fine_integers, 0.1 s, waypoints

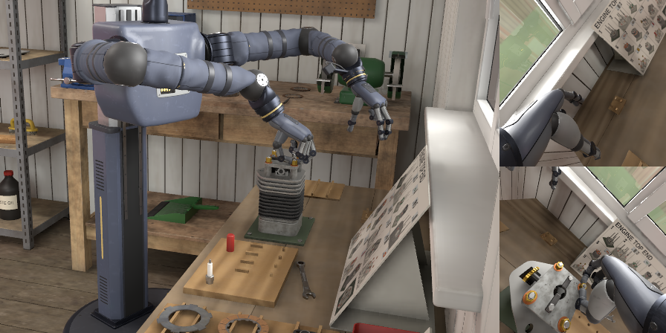R 552 2 174, 1 1 -100, 82 57 1, 2, tips 16 34 106, 20 58 108, 7 45 62, -10 44 55, -22 42 50. L 555 332 207, -1 0 -100, -100 4 1, 94, tips 15 8 124, 24 -101 125, 6 -101 125, -10 -41 66, -21 -39 60. Base. Camera 1395 -1183 608, -61 74 -29, 76 65 4
55159,248,17353,14625,27781,151,218,1637,3422,10604,1997,5770,10835,685,4510,6207,-995,4352,5503,-2205,4199,5039,55516,33213,20706,21708,-22594,-35,9387,1517,757,12439,2416,-10111,12525,640,-10148,12532,-1020,-4065,6636,-2128,-3943,5963,0,0,0

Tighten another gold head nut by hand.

55007,118,17353,17881,25831,40,45,1936,4939,9734,2183,4117,9750,683,4511,6196,-1016,4302,5529,-2154,4156,5083,55415,33145,20732,21871,-22480,-40,9330,1529,713,12440,2408,-10081,12525,640,-10078,12530,-1023,-4063,6640,-2081,-3908,5927,3,0,0
